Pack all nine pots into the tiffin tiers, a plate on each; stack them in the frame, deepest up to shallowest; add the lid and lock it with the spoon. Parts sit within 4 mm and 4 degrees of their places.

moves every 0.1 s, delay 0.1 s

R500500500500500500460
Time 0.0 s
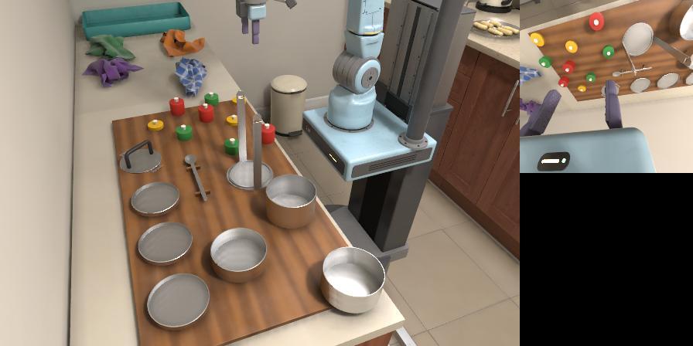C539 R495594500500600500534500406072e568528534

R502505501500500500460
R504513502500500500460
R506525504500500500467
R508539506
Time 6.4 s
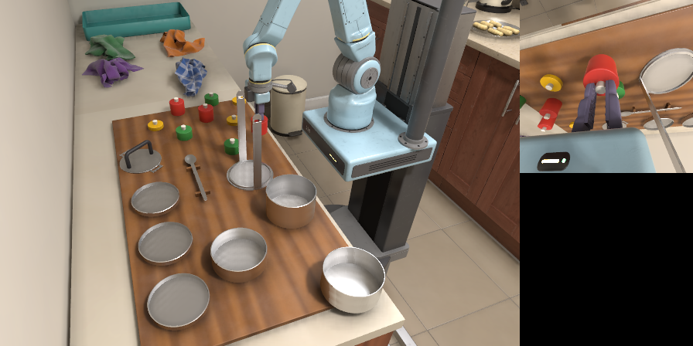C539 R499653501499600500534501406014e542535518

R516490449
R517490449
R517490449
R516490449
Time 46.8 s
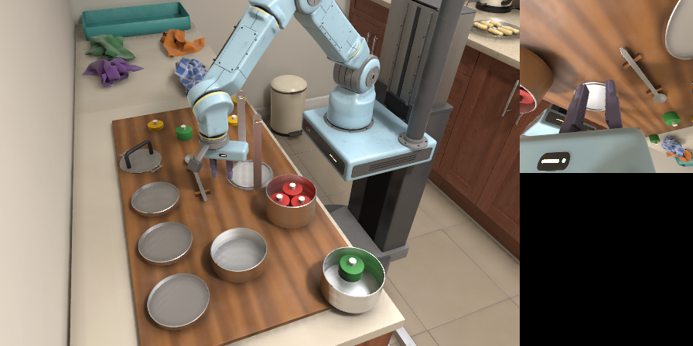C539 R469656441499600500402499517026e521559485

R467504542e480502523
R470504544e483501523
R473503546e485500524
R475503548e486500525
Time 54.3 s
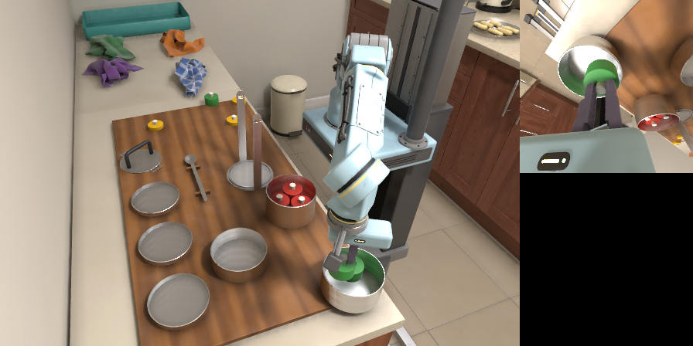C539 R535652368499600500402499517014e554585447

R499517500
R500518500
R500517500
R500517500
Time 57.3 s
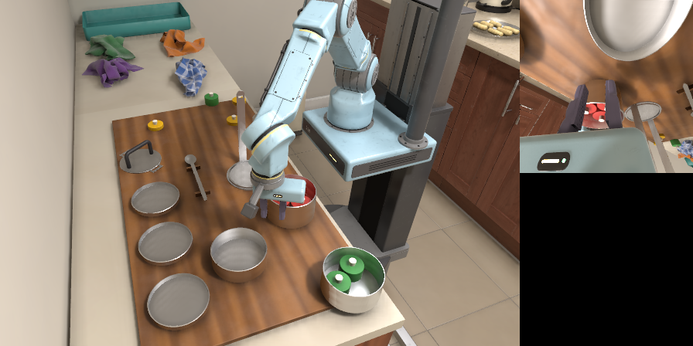C539 R499656405499600500401499517027e536565466

R463501540e477493523
R462502541
R462502541
R462502540
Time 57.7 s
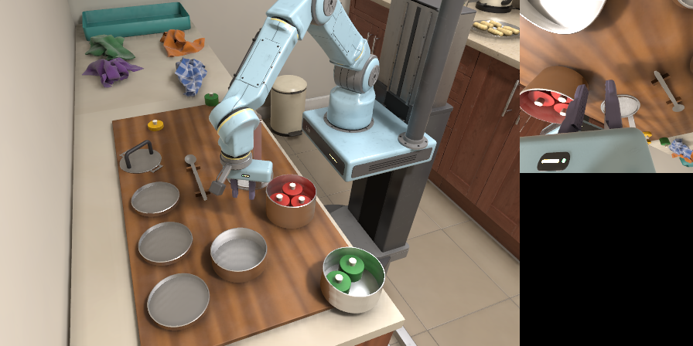C539 R483656422499600500401499517027e527562476

R464502541
R465502543
R468501546
R471502548e483496527
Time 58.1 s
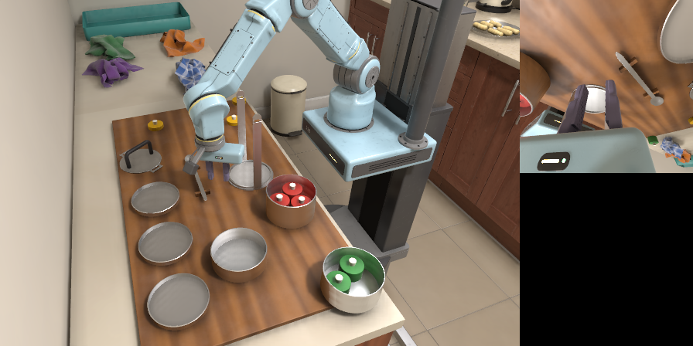C539 R465657443499600500401499517027e517560488

R476502549e485495528
R479502551e489494527
R484501553e492493528
R488502554e494492529
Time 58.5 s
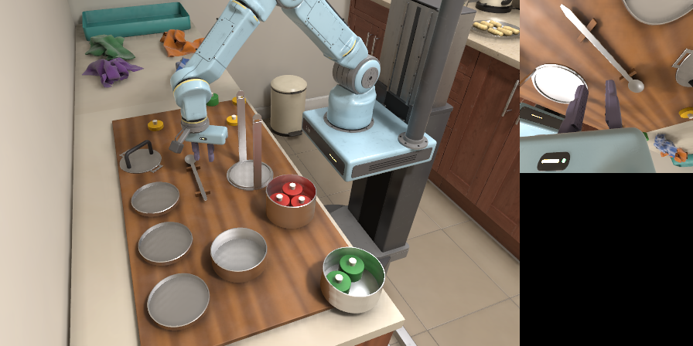C539 R457658462499600500401499517027e512558497

R493502555e496491529
R496502555e498490529
R498501555e499491529
R499502556e500492529
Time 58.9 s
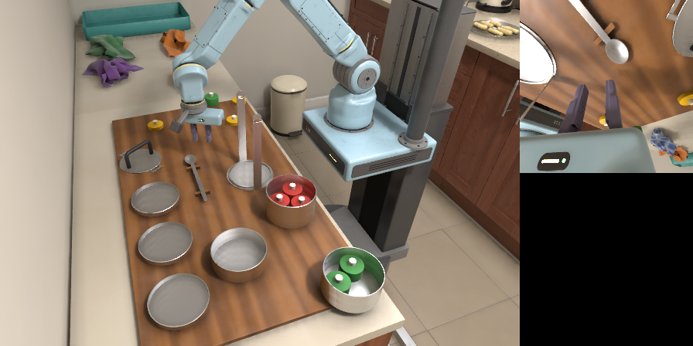C539 R453659486499600500401499517027e510554510

R500502555e500494529
R499502556e500495529
R499502556e499496529
R499502556e499497529
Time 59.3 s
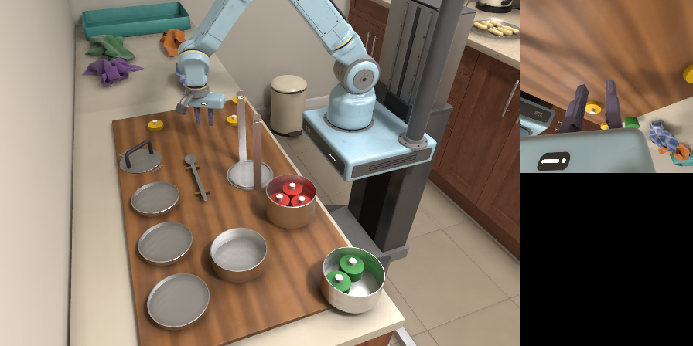C539 R452660510499600500401499517027e510551523

R500501555e500498529
R500502554e500500529
R499502556e499501529
R499502556e499502529
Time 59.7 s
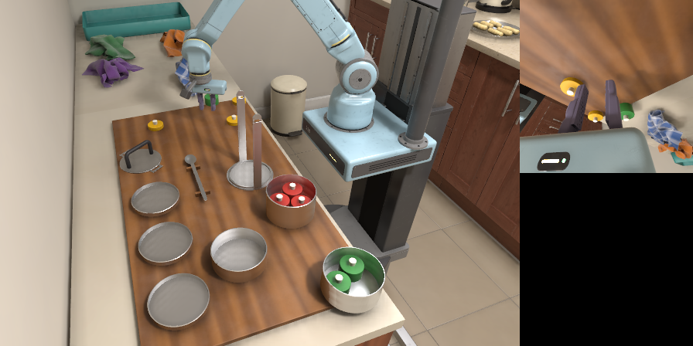C539 R452660534499600500401499517027e510551535

R499502556e499504530
R499502554e499505529
R499502552e499505528
R499501547e500506525
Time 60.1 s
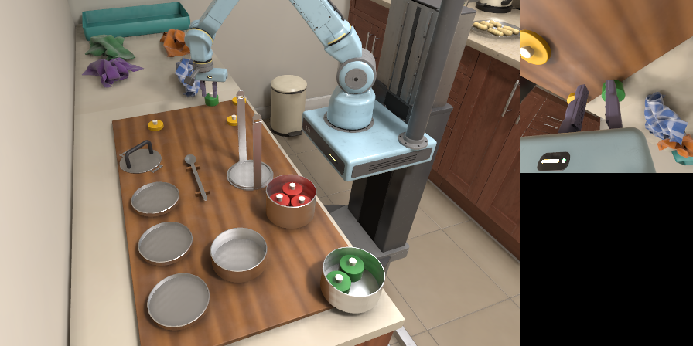C539 R451661558499600500401499517027e509552548

R500501536e500505519
R500501522e500503511
R500500510e499502505
Re500501501
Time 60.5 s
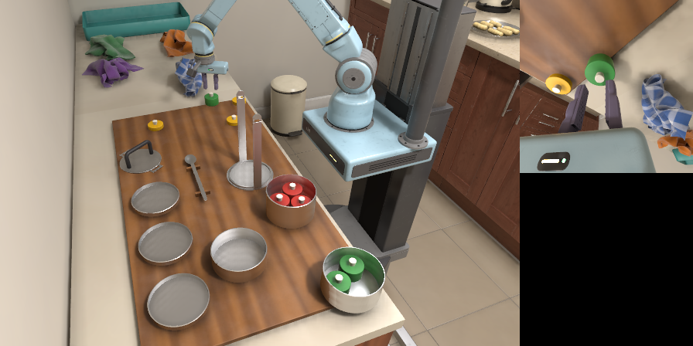C539 R451662572499600500401500517027e509554557

hold
hold
R500505499
R501510499
R501513500
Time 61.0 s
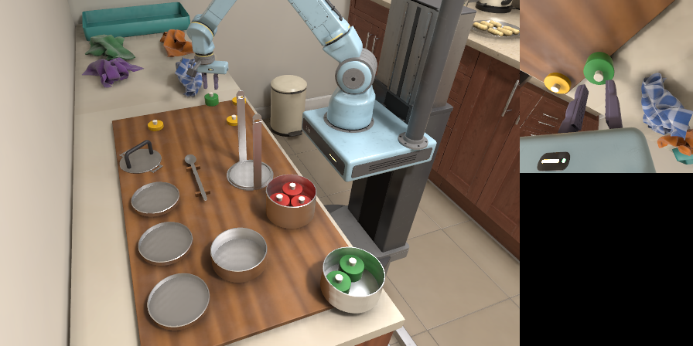C539 R451662572499600500401499517027e509554557

R502513500
R502511499
R501508499
R500504500
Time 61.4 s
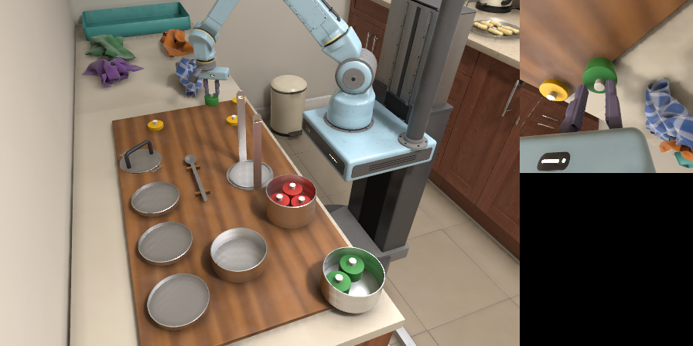C539 R452668572500600500401499517027e506557558

hold
hold
R500500500500500500473
hold
hold
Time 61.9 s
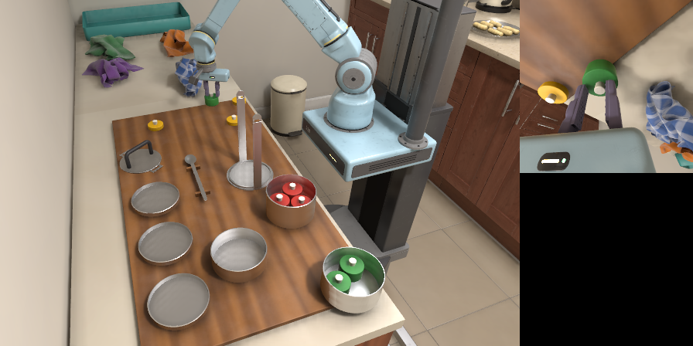C539 R452669572499600500401499517027e506557558

hold
hold
hold
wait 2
R501492499
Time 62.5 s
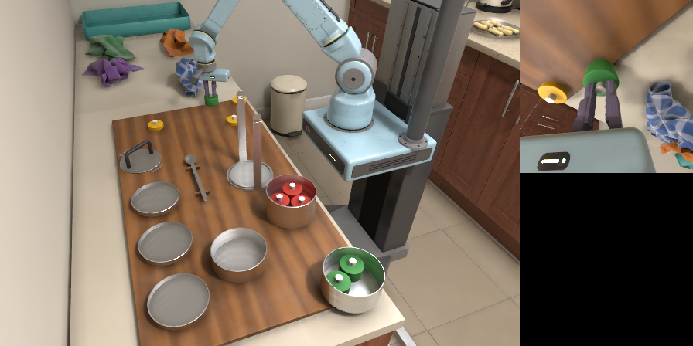C539 R452669572499600500401499517014e506557558

R503485496
R512481485
R521481474
R528484464500499500500
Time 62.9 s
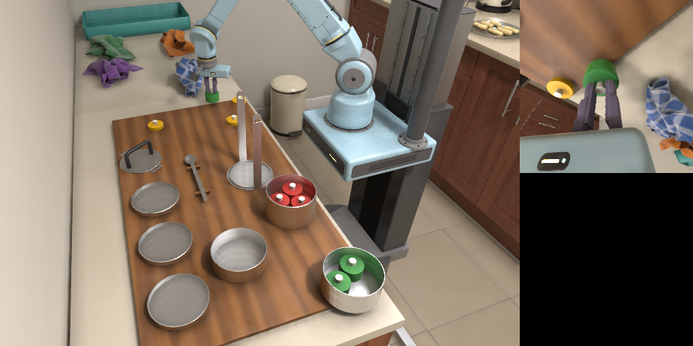C539 R454664569499600500402499517014e509553555

R532488459500498499500e523479479
R533492457500497499500e523481480
R534494457500497500500
R534495457500496500500
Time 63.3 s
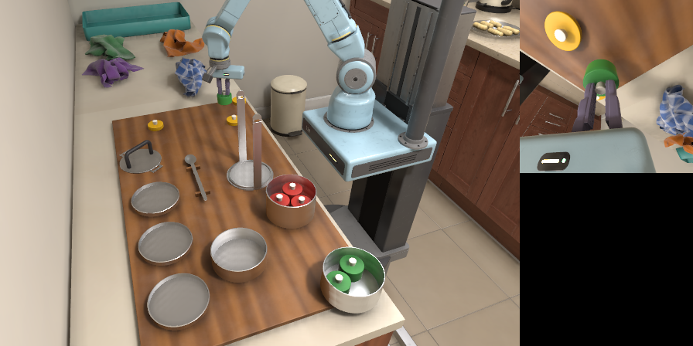C539 R467658552500600500401500515014e520544546

R534495457500496500500
R534495456500496500500
R534495456500496499500
R534495457500496499500
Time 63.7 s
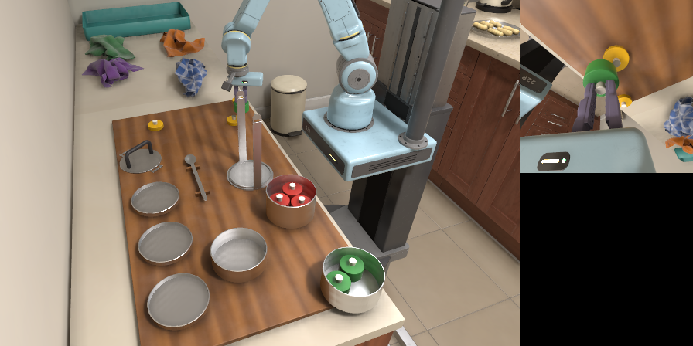C539 R482656533499600501400499509014e530538536

R533495457499496500500
R533495457499496500500
R534495457500496499500
R534495457500496500500
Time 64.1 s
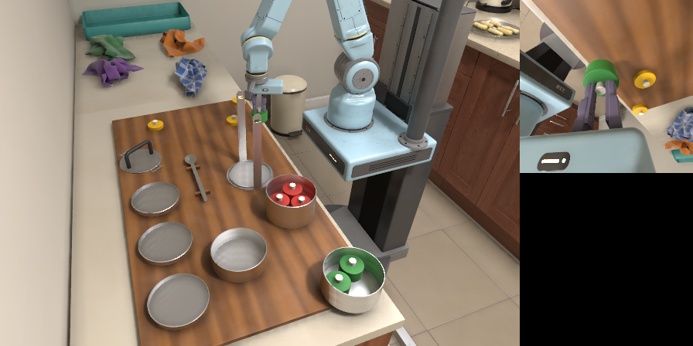C539 R497654515499600500400499503014e540534529

R534495456500496500500
R531494457500496500500
R530495455499495499500
R529495453499496499500
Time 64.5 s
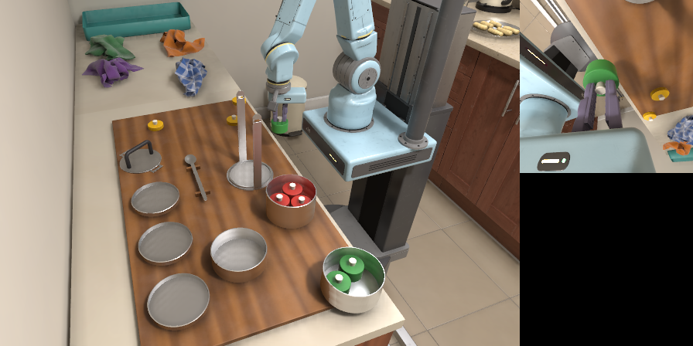C539 R512652496499600501400499497014e549532522

R526495451500496500500e503502486
R523495450500496500500
R520494449499496500500
R518494448499496500500
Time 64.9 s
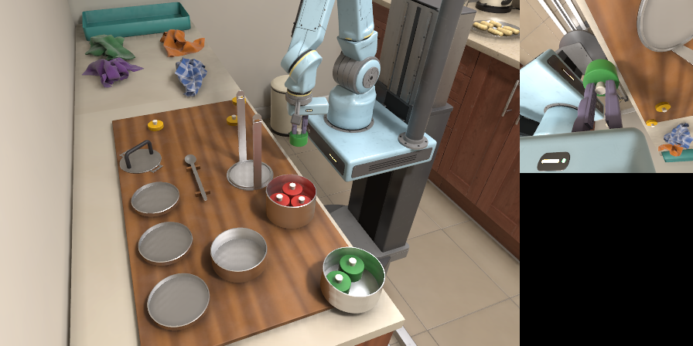C539 R524649475499600500400499491014e551533516

R516495447500496500500
R513495447500496499500
R511495446500495500500
R509495446499495500500
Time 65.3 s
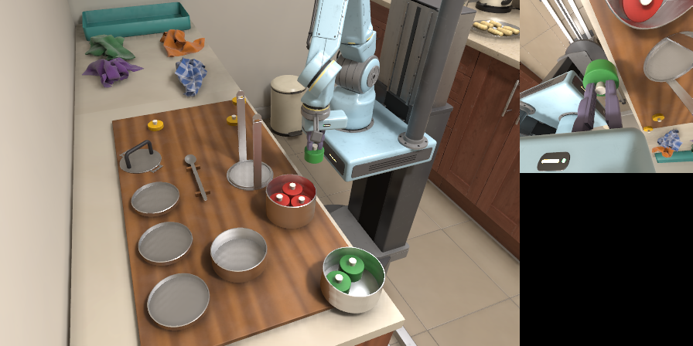C539 R532647449500600500401500484014e549537502

R509495446499496500500
R509495446500496500500
R510495445500496500500
R509495445500496500500e494520467
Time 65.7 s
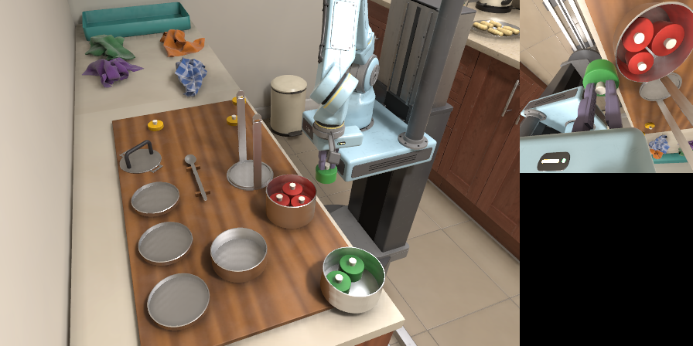C539 R537645426500600500403500478014e548544487

R508495447499496500500
R508495446499496500500
R510495446500496500500
R509496445500496500500
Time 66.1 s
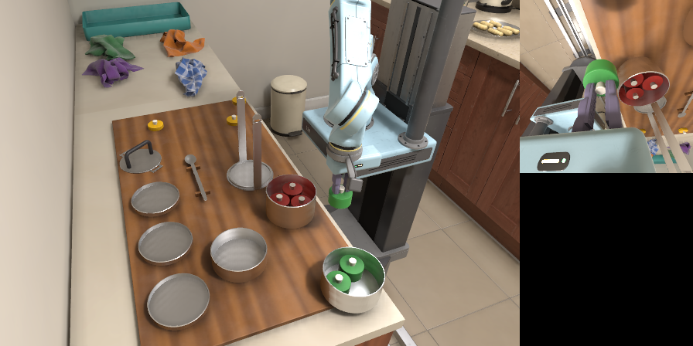C539 R541643405500600500404500473014e547551477

R509496446499496501500
R509498448499497501500
R508501451500498500500
R506509456500498500500
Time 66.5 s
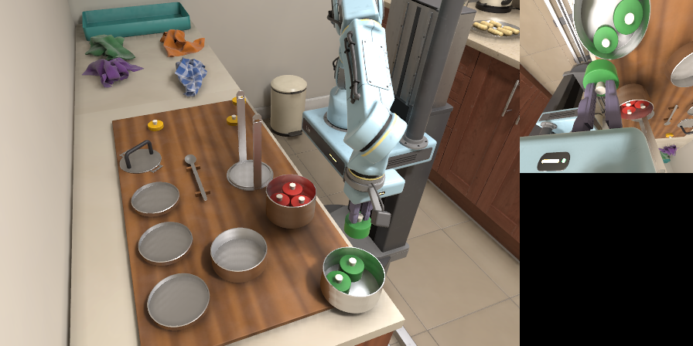C539 R545641382499600500405499468014e550566460

R506517461
R505520473
R502518487
R500511496
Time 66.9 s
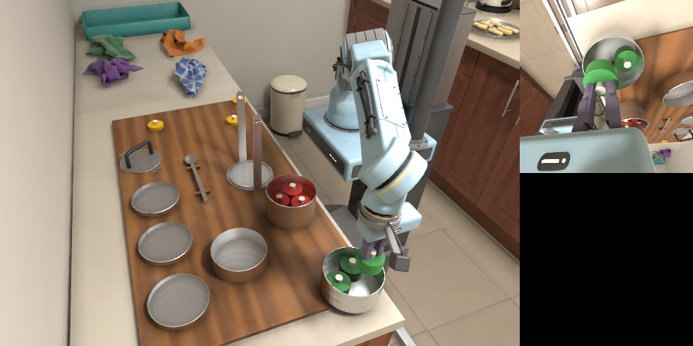C539 R548649366499600501406499466014e555586446

hold
hold
hold
R499505500
